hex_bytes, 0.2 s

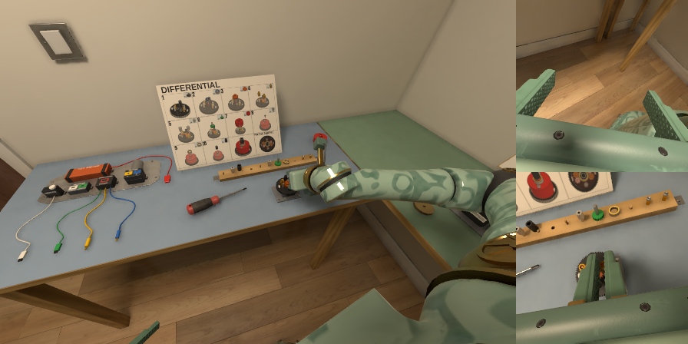R 116 429 419, -21 64 74, 97 1 26, 8. L -211 627 40, 45 52 73, 88 -9 -47, 110. Base. Camera 1325, 0 71 71, 100 0 0

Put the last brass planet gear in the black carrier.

7D4801828800800800EE4800800800800800800000800800800
